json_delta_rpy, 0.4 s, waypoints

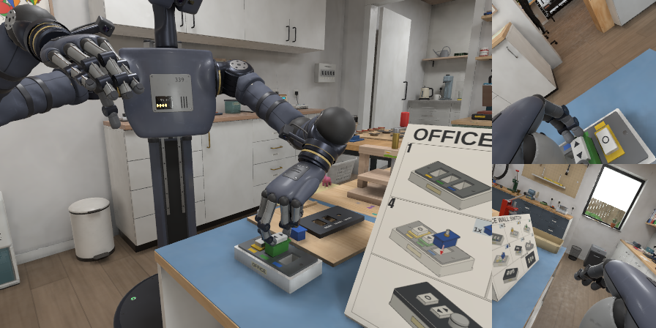R 638 -118 302, 28 43 -86, 86 28 42, 96, tips 15 -12 123, 21 106 124, 4 106 125, -13 107 122, -28 104 102. L 638 121 67, -5 -9 -100, -36 93 -6, 27, tips 14 -24 124, 23 -67 125, 6 -67 126, -10 -43 56, -22 -42 51. Base. Camera 1099 -92 315, -92 31 -23, 32 95 -2

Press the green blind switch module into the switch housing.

{"right": {"position": {"x": 0.3, "y": 0.2, "z": -0.2}}, "left": {"position": {"x": -3.6, "y": -3.9, "z": -8.3}, "rotation": {"roll": 4.0, "pitch": -3.7, "yaw": -0.1}, "grip": 0.13, "thumb": {"thumb_x": 1.7, "thumb_y": -13.8, "thumb_z": -2.6}, "index": {"index_x": -0.9, "index_y": 7.4, "index_z": -1.8}, "middle": {"middle_x": -0.7, "middle_y": 6.5, "middle_z": -2.3}, "ring": {"ring_x": -0.1, "ring_y": -0.2, "ring_z": -0.1}, "little": {"little_x": 0.6, "little_y": 0.8, "little_z": 0.9}}}
